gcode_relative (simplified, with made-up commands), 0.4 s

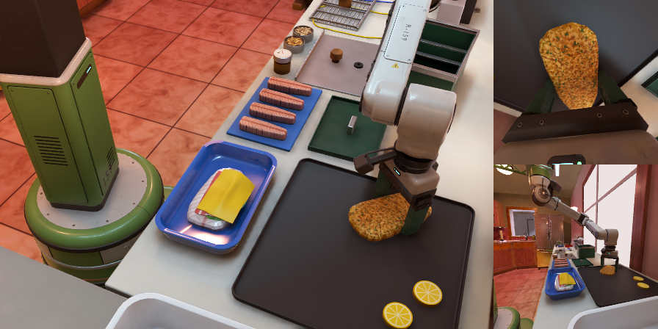R 693 -311 867, 0 0 -100, -48 88 0, 79. Base. Camera 497 -942 1559, -9 72 -69, 99 12 0

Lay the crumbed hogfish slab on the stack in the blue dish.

G91 G1 X-2.8 Y-0.3 Z17.8 A0.0 B0.0 C0.0 S76.0
